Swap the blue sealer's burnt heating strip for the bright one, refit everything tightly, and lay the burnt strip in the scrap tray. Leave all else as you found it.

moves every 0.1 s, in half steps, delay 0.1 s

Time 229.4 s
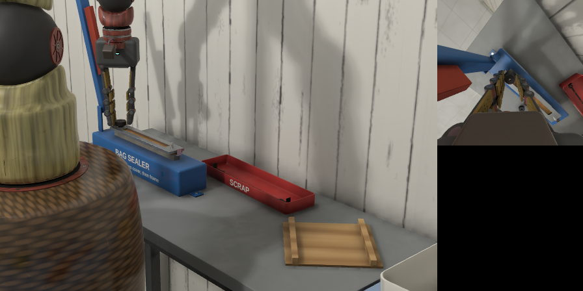C519 R444616639500600501600500494036e435470566

R498490496
R498478496
R501468488500494500500
R505468470500484500500
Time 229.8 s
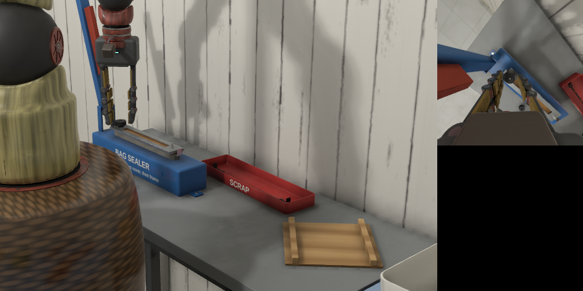C519 R444615639500600501600500494036e435469565

R508478452500472500500
R511486444500466500500
R513492439498462500500
R513496435498460498500
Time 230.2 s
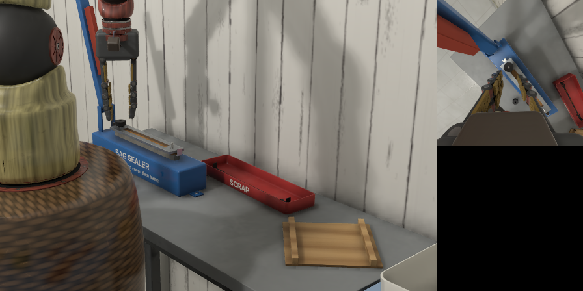C519 R446610630500600501599500514036e436464557

R513498429500460498500
R513496427500460500500
R513496425500460500500
R513496425498460500500
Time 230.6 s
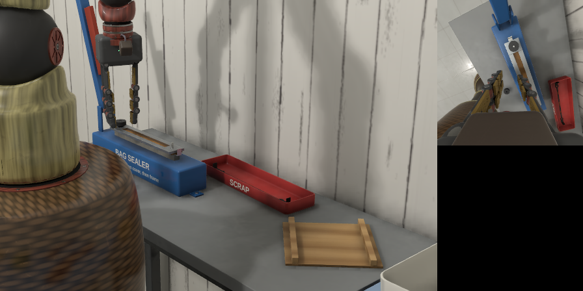C519 R449610616500600501591500541036e436459548

R513500427498460500500
R513504435500460500500
R511514440500460500500
R510522448498460500500
